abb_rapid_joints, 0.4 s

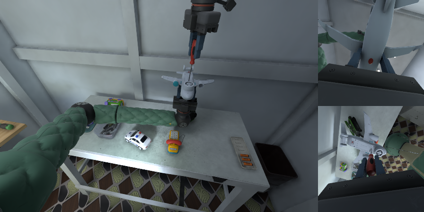R joints 126 33 -99 112 120 -89 -47, 627 -32 539, 3 1 -100, -84 -55 -3, 22. L joints 66 27 -92 106 -115 -97 99, 650 -28 394, 0 0 100, 0 100 0, 51. Torso joints 665. Base. Head 9 39. Camera 149 13 684, 76 13 -64, 16 -99 0
T_ROB_R: MoveAbsJ [126.0,33.4,-99.1,112.0,119.7,-88.8,-47.2], vmax, fine, tool0;
T_ROB_R: g_MoveTo 21.6;
T_ROB_L: MoveAbsJ [66.4,26.9,-92.2,105.7,-114.7,-96.7,99.3], vmax, fine, tool0;
T_ROB_L: g_MoveTo 51.3;
Set_torso [664.5];
Set_base [0.0,0.0,0.0];
Set_head [9.4,39.0];

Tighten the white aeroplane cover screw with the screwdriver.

T_ROB_R: MoveAbsJ [133.5,32.2,-108.1,112.6,124.1,-82.4,4.5], vmax, fine, tool0;
T_ROB_R: g_MoveTo 0.0;
T_ROB_L: MoveAbsJ [66.5,27.0,-92.0,105.9,-114.3,-96.4,99.2], vmax, fine, tool0;
T_ROB_L: g_MoveTo 41.3;
